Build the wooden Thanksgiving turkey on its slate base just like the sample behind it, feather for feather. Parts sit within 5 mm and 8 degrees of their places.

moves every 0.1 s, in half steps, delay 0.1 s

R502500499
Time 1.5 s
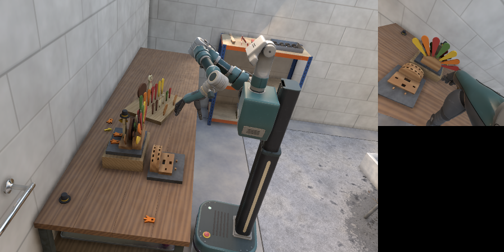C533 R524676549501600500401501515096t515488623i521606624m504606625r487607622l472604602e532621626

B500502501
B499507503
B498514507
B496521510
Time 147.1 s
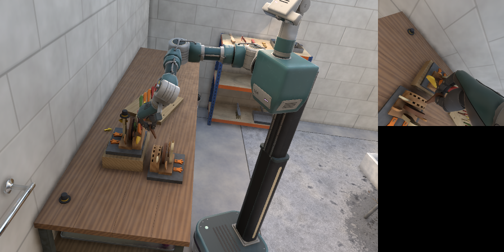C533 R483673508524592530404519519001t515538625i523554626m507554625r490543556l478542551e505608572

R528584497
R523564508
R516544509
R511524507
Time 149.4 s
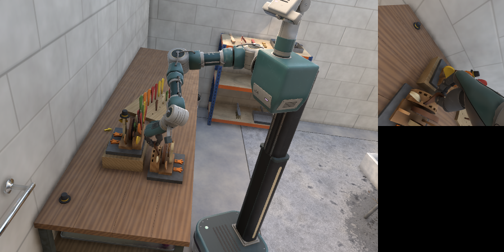C533 R489694511512593536401508513001t515539624i523554626m507555625r490543556l478542551e506620569

R522512481521488514500
R519512484517490513500t502520492i498489496
R513506489
hold
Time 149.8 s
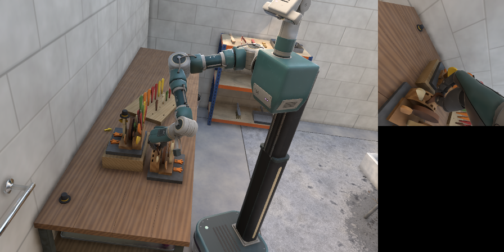C533 R492696508500587549400497506001t515539624i523554626m507555625r490543556l478542551e507621559

hold
hold
hold
hold
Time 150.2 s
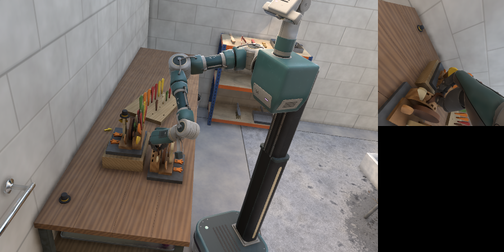C533 R492696507498587550400495505001t515539624i524554626m507555625r490543556l478542551e508622557

hold
R504500499
hold
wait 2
R503508505
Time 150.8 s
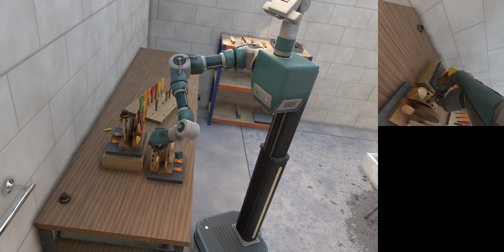C533 R493696507498587550400495505001t515539624i524554626m507555625r490543556l478542551e508622557

R504516509
R505520512
R504514507t502515495i498492497m499493497
R503508503t501505499i499497499m500498499
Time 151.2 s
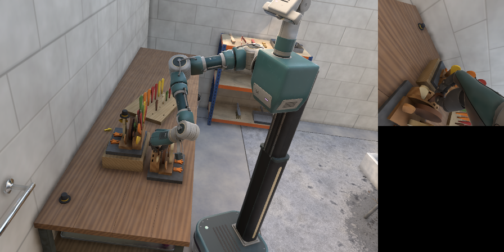C533 R493700509499587550400496505001t515539624i524554626m507555625r490543556l478542551e508623558

Rt500499500i500501500m500501500
R504502501t500499500i500502500
Rt500499500i500502500m500502500
Rt500498500i500502500m500502500
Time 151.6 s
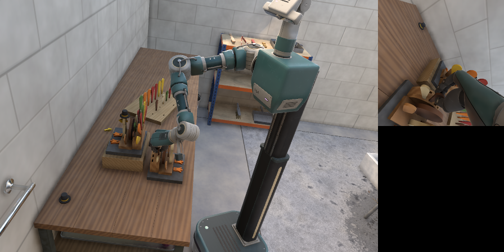C533 R493700509499587550400495505005t515536625i524556626m507556625r490543556l478542551e508624559

Rt500495500i500506500m500506500r500499501l500499501
Rt500492500i500510500m500508500r500500503l501498504
Rt500494499i500508499r500499504l500499503
Rm499504500r500499503l501498505
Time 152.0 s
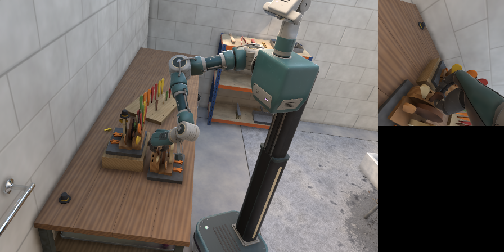C533 R493700510499587550400495505018t515530625i524563626m507563625r490543558l478541553e508624559

Rr500497504l500500503
Rr500498504l500500503
Rr500498503l500500502
Rr500500502
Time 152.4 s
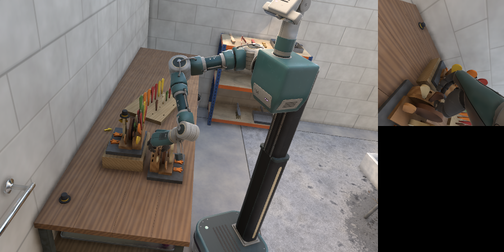C533 R493700510499587550400495505022t515529624i524566625m506566625r490540563l478540558e508624559

Rr500500502
Rl501500501
hold
Rr500501501
R504488493t500498500i500502500m500502500l500499501
R505470483
R505448491i500501500e492462498
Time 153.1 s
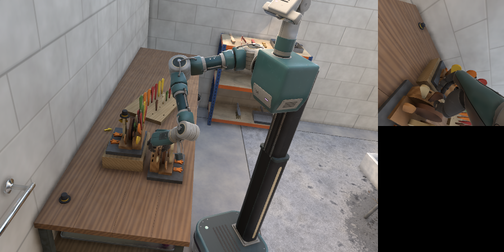C533 R493699509499587550400495505024t515528624i524567625m506567625r490540566l479539559e508624559

R504432522e485430519
R504428561e482428557
R507436589e486424575
R507450603e491432589
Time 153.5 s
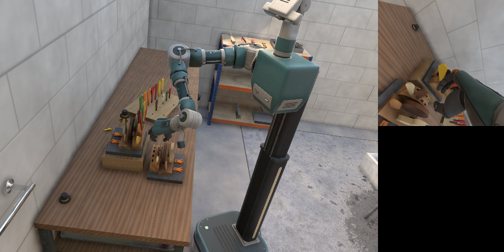C533 R494686515498587549400495505026t515527624i524567625m506568625r490540566l479539560e506613563

R506458607e501444598
R506464607e508460608
R508470610e516466610
R508472610
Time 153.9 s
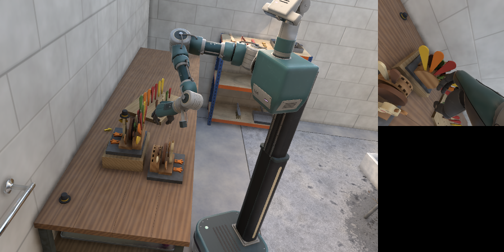C533 R494678537498587549400495505026t515527624i524567625m506568625r490540566l479539560e505601582

R508476610
R507484612
R507484614498502499500
R507486614496504501500
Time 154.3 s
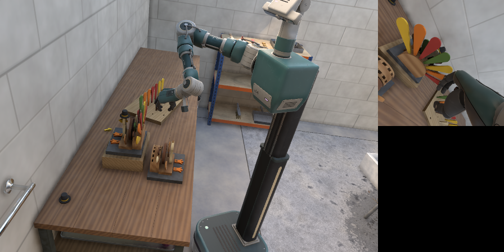C533 R495674560498587549400495505026t515527624i524567625m506568625r490540566l479539560e511597606

R507490614494504500500
R507492612494504500500e613534634
R507494614491506502500e633546629
R506498616491508502500
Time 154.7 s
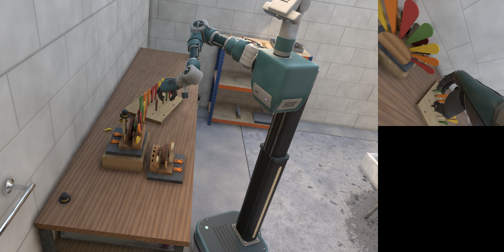C533 R496673582500589545400496508026t515527624i524567625m506568625r490540566l479539560e529600633

R506500618489508501500
R506502616487508503500
R506504616487508503500e659540555
R506508616487508503500
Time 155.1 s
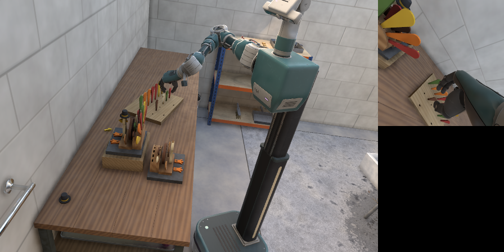C533 R496673606501593537401496514026t515527624i524567625m506568625r490540566l479539560e559607652

R505512613484508504500
R506514616484510504500
R507516614484510504500e603516503
R505518613486510505500e582516497
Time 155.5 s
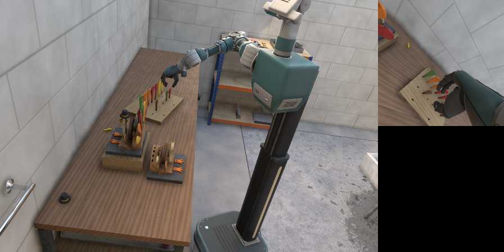C533 R497677631502597525402496521026t515527624i524567625m506568625r490540566l479539560e590614658

R503522613486510505500e566514495
R505526613486510505500e549508495
R505528611486508505500e532500496
R506532609486508505500e517496498
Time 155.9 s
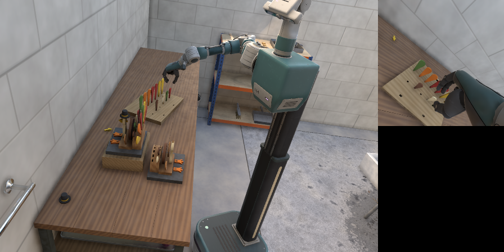C533 R497681651501599516404496527026t515527624i524567625m506568625r490540566l479539560e599615657

R504534609486508505500e506496500
R504540607488508505500e489500501
R503542604491508504500e479500503
R504548601491508504500e468498504
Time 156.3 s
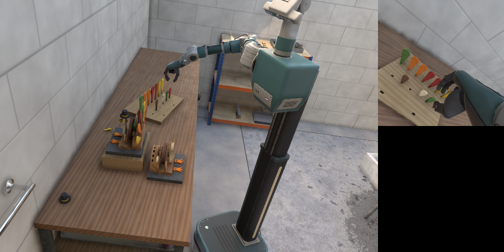C533 R498689673498600507405496532026t515527624i524567625m506568625r490540566l479539560e601615657

R503554598491506504500e453506504
R503556588495504505500e452520502
R501554566497504503500e457534497
R502548540e466536495
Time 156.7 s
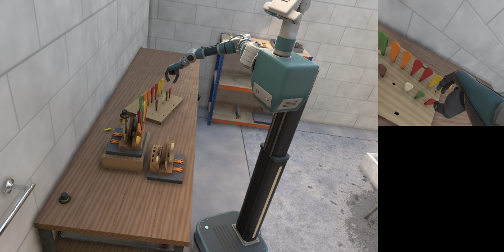C533 R498700692496600501407496536026t515527624i524567625m506568625r490540566l479539560e594616657

R500538515
R500522500
hold
hold
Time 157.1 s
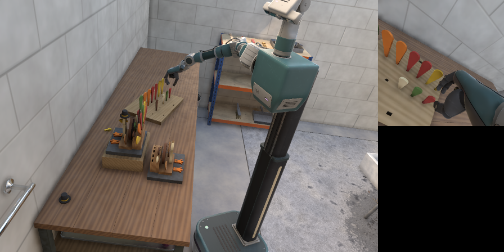C533 R498707696496600500407496537026t515527624i524567625m506568625r490540566l479539560e589621657

R501498496
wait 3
R502498494
R502502494
R500524494
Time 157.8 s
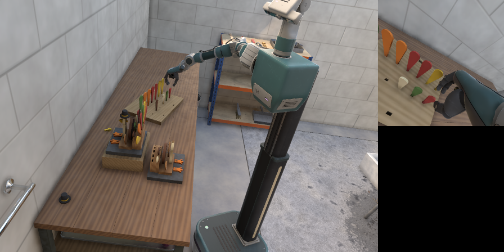C533 R498707696496600500407496537026t515527624i524567625m506568625r490540566l479539560e589621657

R497544495t500502500i500498500m500497500
R497548497t501503500i499499500m500498500e491570481
R499538498t501508498i499497499m500496498r500500498l500501498e502580476
R502522494t500501500i499500500m500499500r500499500l501500500e503560480
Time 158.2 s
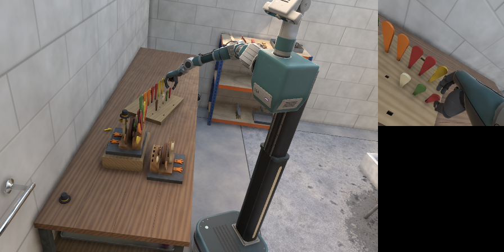C533 R497714696496600500407496537023t515528624i524566625m506566625r490540566l479539560e587627655

R502506494t500505499i500497500m500496499r500500499l500500499e496524491
Rt501510497i500494499m500494498r500500497l500500497
Rt500500501i501498500m500498500r500500501l500500501
Rt500498502i501497501m500498502
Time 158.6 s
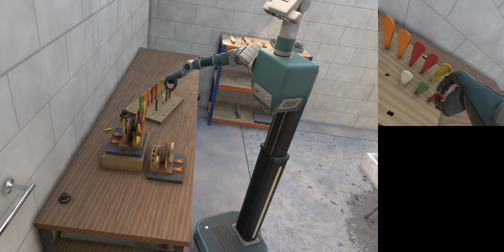C533 R497717696496600500407496537012t515535623i523563625m506561624r490540564l479539558e588634653

Rt499497502m500499502
Rt500502501i500496501m500496501
Rt500504500i500494500m500495500
Rt500504500i500493500m500494500
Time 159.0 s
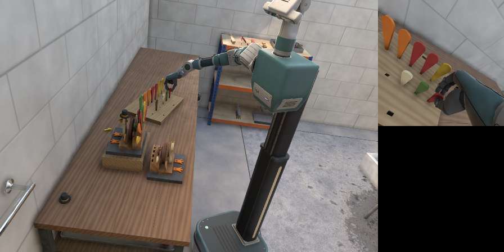C533 R497717696496600500407496537010t515534624i524560626m506559626r490540566l479539560e588634653

Rt500505500i500493500m500494500
Rt500503499i499497499m500498499
Rt501510496i498495497m500497497r500501498l500500498
Rt502517493i497492495m499494495r500500497l501500497
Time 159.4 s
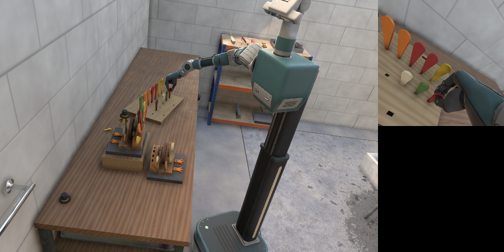C533 R497717696496600500407496537003t515536625i525554627m506554626r490540566l479539560e588634653

Rt502519492m499492495r500500497
Rt502518493i498491496m499491496r500500497l501501497
Rt502517494r500500497
Rr500500497l500500498
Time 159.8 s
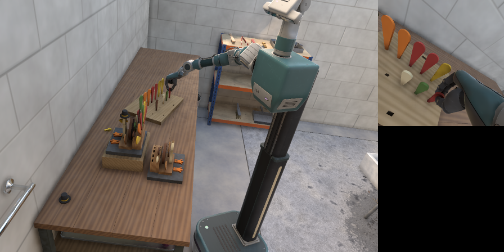C533 R497717696496600500407496537001t515539623i523555625m506554625r490540563l479539557e588634653

Rr500500497l500500498
hold
Rr500501497l500501498
hold
R500496494
Rr499501498l500501498
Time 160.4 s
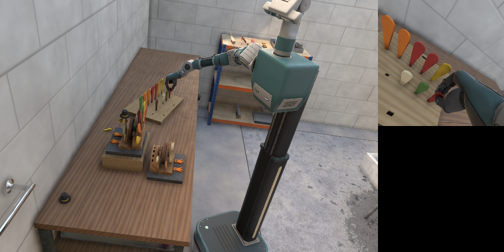C533 R497717696496600500407496537001t515539624i524554626m506554625r491541558l479540553e588634653

R500496494
hold
Rm500492496r500502499
hold
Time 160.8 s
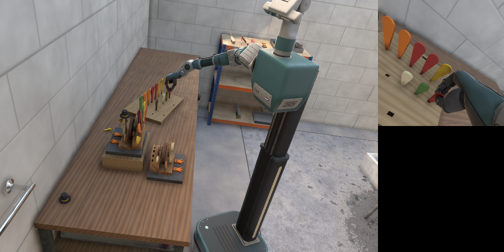C533 R496717695496600500407496537001t515538624i524554626m506554625r490542556l478541551e588633653

R501486496
R501464496e511502499
R499432496e520490503
R498406491
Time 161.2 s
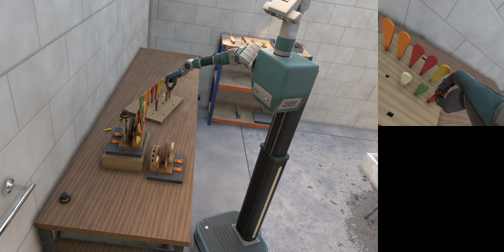C533 R496713695496600500407496537001t515538624i524554626m506554625r490543556l478541551e591632654

R497390479
R496390460
R496396439
R495404426
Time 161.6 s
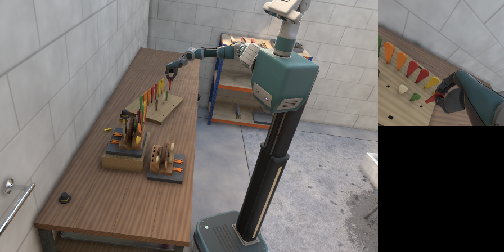C533 R496694692496600501407496537001t515538624i524554626m506554625r490543556l478541551e596625655

R494412415
R495420410
R495426403
R494432401e504492501
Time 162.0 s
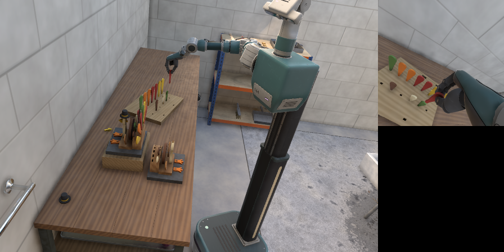C533 R495676677496600501407496537001t515538624i524554626m506554625r490543556l478541551e602619656

R493436397e491496502
R491442394e487498503
R492448390499498498500e478494504
R493454386499496498500e467490506
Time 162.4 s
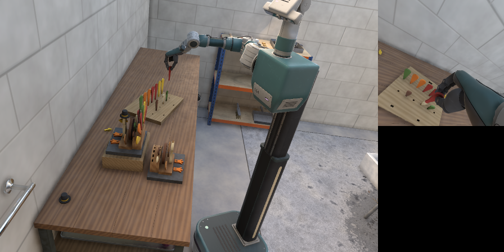C533 R494663657496600501407496537001t515538624i524554626m506554625r490543556l478541551e602618656

R494460384499496496500e457488507
R494466384497494495500e448484507
R492470384497494495500e439488504
R493478382498494493500
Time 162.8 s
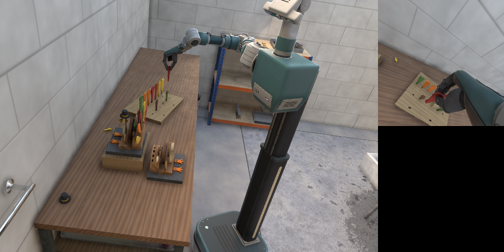C533 R493655634498600500406498534001t515538624i524554626m506554625r490543556l478541551e595615657

R491484380498492493500
R494490378496492493500
R494494378496492493500
R495500379498492493500
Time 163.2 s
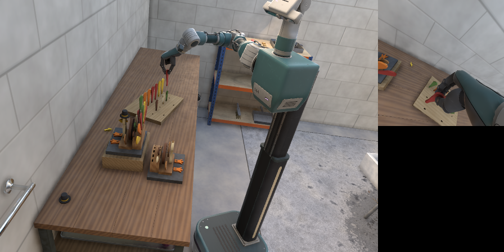C533 R492651611502600499405503530001t515538624i524554626m506554625r490543556l478541551e579611657

R495508381498492493500
R495512381498492493500
R495516381496492493500
R494522382498490493500
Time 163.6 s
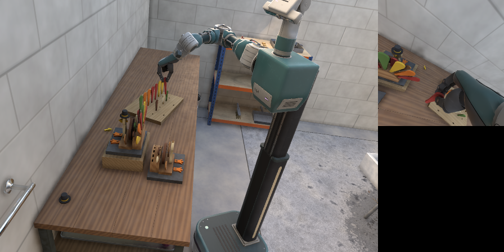C533 R491653587507600498403508525001t515538624i524554626m506554625r490543556l478541551e557605652

R496528385498490493500
R498534385498492493500e404482433
R497538387498492493500e409480424
R497544389498492493500
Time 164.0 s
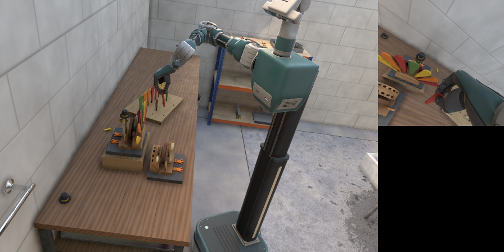C533 R490658564513599497403513519001t515538624i524554625m506554625r490543556l478541551e536601639

R498548392497494495500
R500554394497494495500
R499560398497494495500
R498566400499494496500
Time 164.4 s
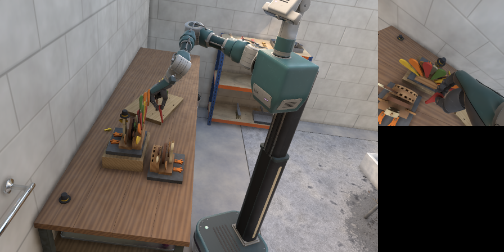C533 R489668542517598497402517514001t515538624i524554625m506554625r490543556l478541551e520601621

R500566409499496498500e455524413
R503562426499496498500
R505554450
R509542475
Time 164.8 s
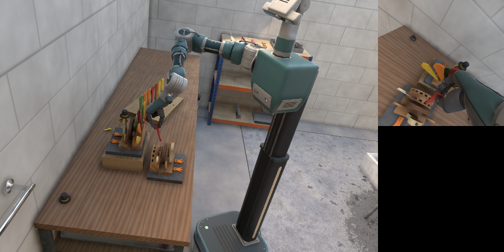C533 R488681524520598497403520511001t515538624i524554625m506554625r490543556l478541551e510606603

R508526492
R508512500
hold
hold
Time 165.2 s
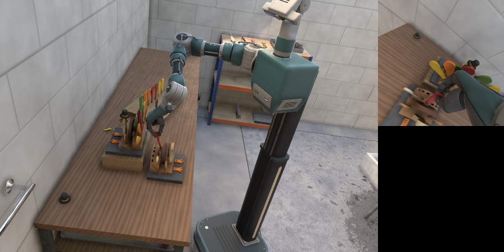C533 R489687521520598497403521510001t515538624i524554625m506554625r490543556l478541551e509610600

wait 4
R504498501
hold
R504500501
hold
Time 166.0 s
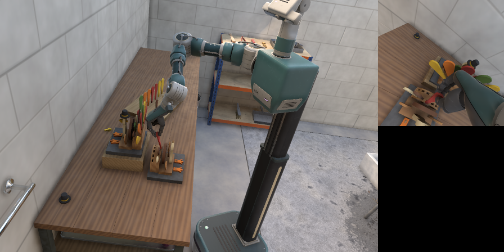C533 R489687522520598497403521510001t515538624i524554625m506554625r490543556l478541551e509609600

hold
R502498499
R500500500
R495506503502500501500
R495510505
R497510503
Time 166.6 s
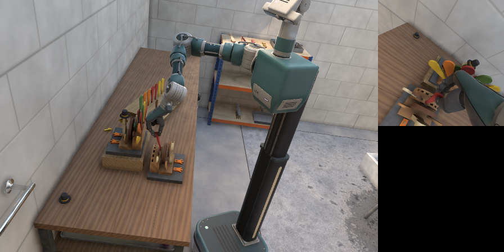C533 R489688522520598497403520510001t515538624i524554625m506554625r490543556l478541551e509610600

R500508500
R502508501
R502506501
R496502501
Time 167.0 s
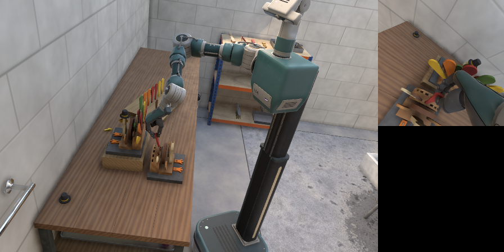C533 R488690523520598497403521510001t515538624i524554625m506554625r490543556l478541551e509611600

R497500503500500506500
R505498503500498515500
R516496502505496520500
R522496496511494520500i499492497m499492497
